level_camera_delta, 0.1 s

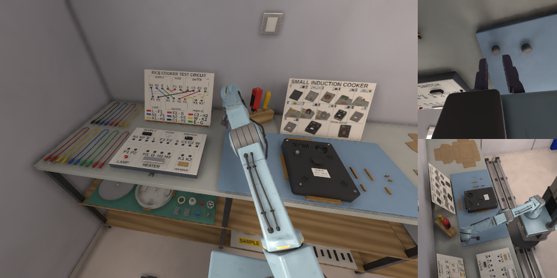R 105 541 708, 0 100 0, 99 0 -16, 25. Base. Camera 598, 0 67 74, 100 0 0

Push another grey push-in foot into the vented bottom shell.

R506517500500500500500 B500500500
